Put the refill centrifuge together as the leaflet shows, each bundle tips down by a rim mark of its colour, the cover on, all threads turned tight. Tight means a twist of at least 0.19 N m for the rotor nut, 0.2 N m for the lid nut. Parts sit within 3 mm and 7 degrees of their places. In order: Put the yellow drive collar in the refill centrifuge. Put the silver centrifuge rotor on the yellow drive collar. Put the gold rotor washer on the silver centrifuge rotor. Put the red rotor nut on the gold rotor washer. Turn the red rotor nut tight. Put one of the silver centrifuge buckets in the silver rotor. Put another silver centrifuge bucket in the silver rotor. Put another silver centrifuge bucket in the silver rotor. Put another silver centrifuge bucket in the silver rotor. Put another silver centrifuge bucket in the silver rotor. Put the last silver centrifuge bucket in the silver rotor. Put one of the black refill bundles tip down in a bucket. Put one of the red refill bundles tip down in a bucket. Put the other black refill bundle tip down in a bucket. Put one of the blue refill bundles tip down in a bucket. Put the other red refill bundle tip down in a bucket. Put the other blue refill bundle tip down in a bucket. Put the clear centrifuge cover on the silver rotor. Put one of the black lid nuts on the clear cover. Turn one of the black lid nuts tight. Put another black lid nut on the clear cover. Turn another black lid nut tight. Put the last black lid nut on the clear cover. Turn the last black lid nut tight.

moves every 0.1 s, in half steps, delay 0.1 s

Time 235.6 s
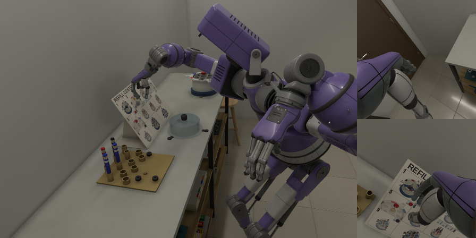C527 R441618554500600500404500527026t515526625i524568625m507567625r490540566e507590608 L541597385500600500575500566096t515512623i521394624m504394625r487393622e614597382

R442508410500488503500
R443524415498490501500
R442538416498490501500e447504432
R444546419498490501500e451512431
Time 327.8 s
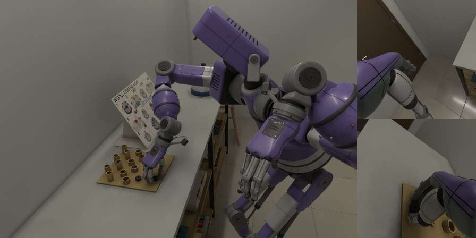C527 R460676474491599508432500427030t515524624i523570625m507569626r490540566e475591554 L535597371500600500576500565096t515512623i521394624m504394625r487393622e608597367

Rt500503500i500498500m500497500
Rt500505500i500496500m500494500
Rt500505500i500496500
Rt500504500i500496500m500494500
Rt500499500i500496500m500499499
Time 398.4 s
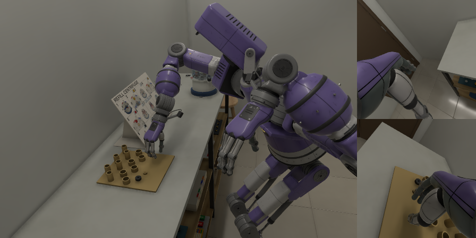C527 R461665498500600500441500419032t515523624i524570625m506570625r490540566e488579582 L529597388500600500580500560096t515512623i521394624m504394625r487393622e602597379

B503513526
B502507514
hold
hold
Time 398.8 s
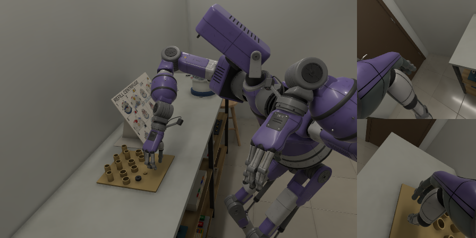C527 R462665481500600500448500415032t515523624i524570625m506570625r490540566e482579567 L539597377500600500575500566096t515512623i521394624m504394625r487393622e612597375

hold
hold
hold
hold
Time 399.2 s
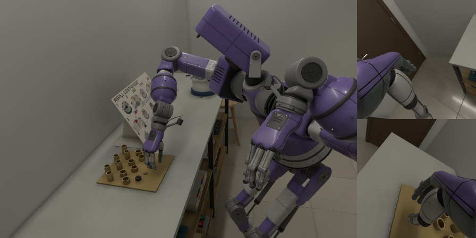C527 R462665482500600499448500415032t515523624i524570625m506570625r490540566e482579568 L539597378500600500575500566096t515512623i521394624m504394625r487393622e612597375

hold
R470496491e496494485
R438494481e490502475
R419494473e484524474
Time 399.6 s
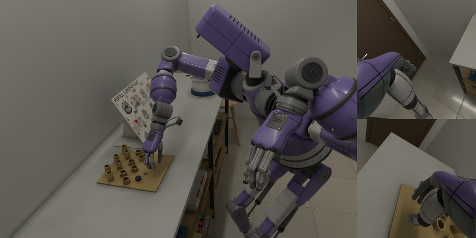C527 R459664481500600500448500415032t515523624i524570625m506570625r490540566e482579566 L539597378500600500575500566096t515512623i521394624m504394625r487393622e612597375

R419500473e481540474
R441512481e485536479
R467522491
R485518497500500503500
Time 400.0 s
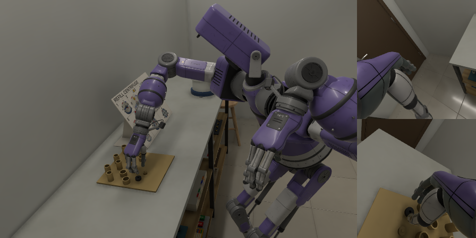C527 R443665476501600500448500415032t515523624i524570625m506570625r490540566e478585561 L539597378500600500575500566096t515512623i521394624m504394625r487393622e612596375

hold
R500500500
hold
hold
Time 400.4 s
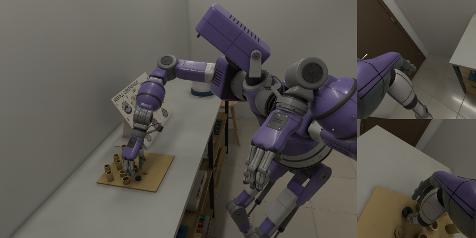C527 R441667475500600500448500415032t515523624i524570625m506570625r490540566e477586559 L539597378500600500575500566096t515512623i521394624m504394625r487393622e612596375

hold
R500518500
R500536500
R500542500
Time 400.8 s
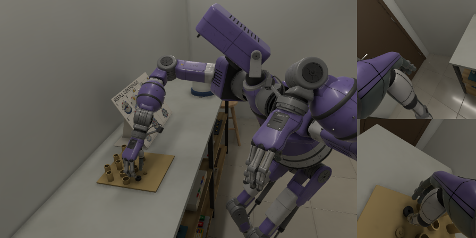C527 R441670475500600500448500415032t515523624i524570625m506570625r490540566e477587559 L539597378500600500575500566096t515512623i521394624m504394625r487393622e612596375

R500538500
R500522500
R500508500
hold
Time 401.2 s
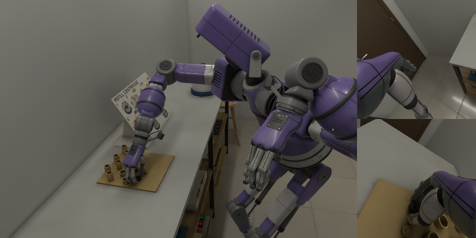C527 R441676475500600500448500415032t515523624i524570625m506570625r490540566e476591557 L539597378500600500575500566096t515512623i521394624m504394625r487393622e612596375

hold
Rt500503500i500497500m500497500
Rt500505500i500495500m500495500
Rt500505500i500495500m500495500
Rt500505500i500495500m500495500
Rt500505500i500495500m500495500
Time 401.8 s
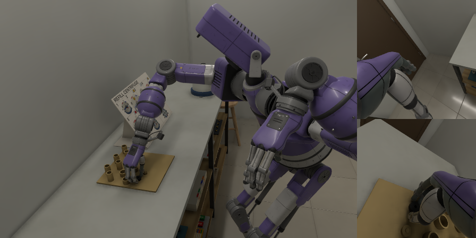C527 R441676475500600500448500415023t515527624i524566625m506566625r490540566e476591557 L539597378500600500575500566096t515512623i521394624m504394625r487393622e612596375

Rt500499500i500494500m500499500
Rt501504499i499498499m500498499
Rt501512496i499496498m500495497r500500498
Rt502518495i499495498m500493497r500500497
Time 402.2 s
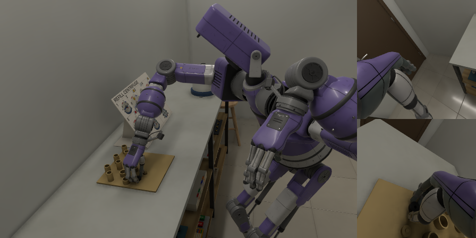C527 R441676475500600500448500415020t515527625i524562626m506563626r490540566e476591557 L539597378500600500575500566096t515512623i521394624m504394625r487393622e612596375

Rt501516495i499494498
Rt501515496i499492498r500500497
Rr500500497
Rm499492497
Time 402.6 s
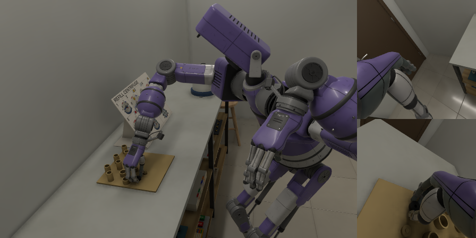C527 R441676475500600500448500415018t515530624i524563625m506563625r490540562e476591557 L539597378500600500575500566096t515512623i521394624m504394625r487393622e612596375

Rt501515495r500500497
Rt501516495
R500496500i498492497r500501497
R500476500
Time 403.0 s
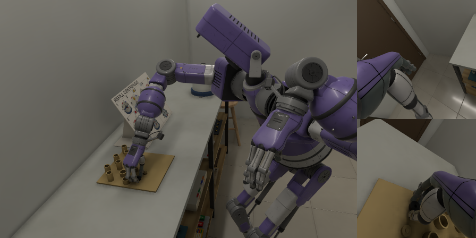C527 R441676475500600500448500415017t515530624i525563626m506563625r490540559e476591557 L539597378500600500575500566096t515512623i521394624m504394625r487393622e612596375

R500456500
R500444500r500501499
R500444500
R500452500
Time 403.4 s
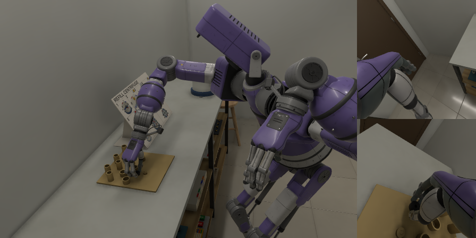C527 R441668475500600500448500415017t515530624i524563625m505563625r490542557e477586559 L539597378500600500575500566096t515512623i521394624m504394625r487393622e612596375

R500462500
R500480500502500499500e504496507
hold
hold
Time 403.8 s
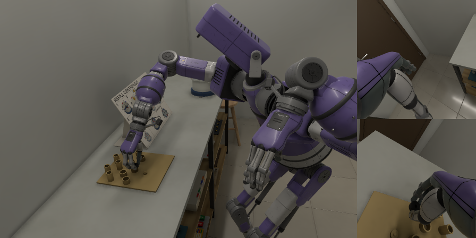C527 R441660475500600500448500415017t515530624i524563625m505563625r490542556e479582561 L539597378500600500575500566096t515512623i521394624m504394625r487393622e612597375

hold
hold
B499499500
B498497500
B497495500
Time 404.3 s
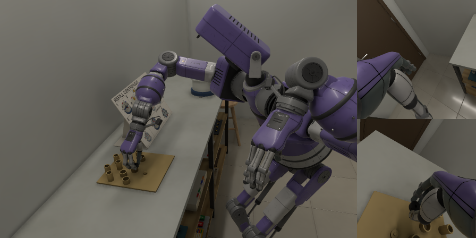C527 R441660476500600500448500415017t515530624i524563625m505563625r490542556e479583561 L539597378500600500575500566096t515512623i521394624m504394625r487393622e612597375

B495493500
B494491500
B492489500
B491487500
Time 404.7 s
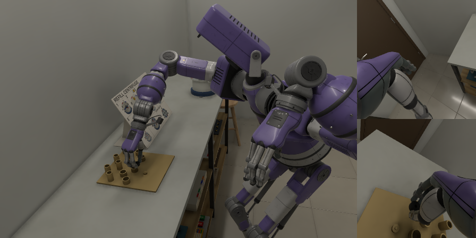C527 R442660479500600500448500415017t515530624i524563625m505563625r490542556e480583564 L540597381500600500575500566096t515512623i521394624m504394625r487393622e613597378

B490485500
B489483500
B487481500
B486480500
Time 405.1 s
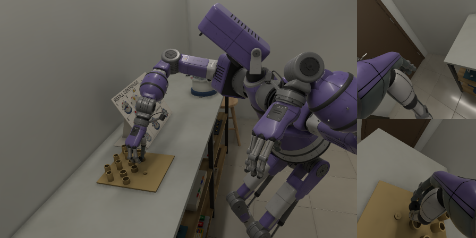C527 R444660486500600500448500415017t515530624i524563625m505563625r490542556e482583572 L542597389500600500575500566096t515512623i521394624m504394625r487393622e615597386

B485478500
B484476500
B482474500
B481473500
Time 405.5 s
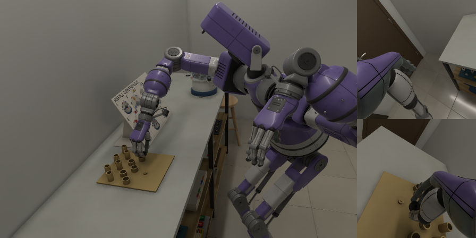C527 R448660498500600500448500415017t515530624i524563625m505563625r490542556e485583583 L545597400500600500575500566096t515512623i521394624m504394625r487393622e618597397

B481472500
B480470500
B479469499
B478468499
